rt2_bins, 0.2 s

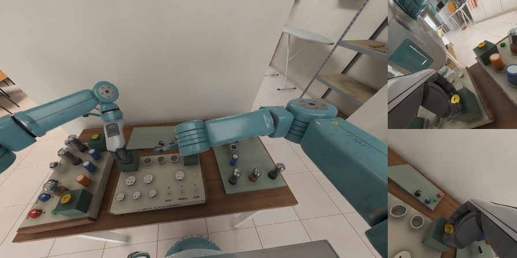R 438 -26 129, 0 0 -100, 99 -16 0, 18, tips 15 29 124, 21 63 125, 4 61 125. L 436 218 129, 0 0 -100, 96 27 0, 18, tips 15 -30 125, 21 -63 126, 4 -62 125. Base. Head -6 47. Camera 146 -9 550, 68 -7 -73, -11 -99 0

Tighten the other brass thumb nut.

0 128 128 127 126 128 155 207 127 121 130 129 133 130 127 131 129 128 128 127 128 126 157 208 128 136 130 128 122 130 128 126 129 128 128 128 128 128
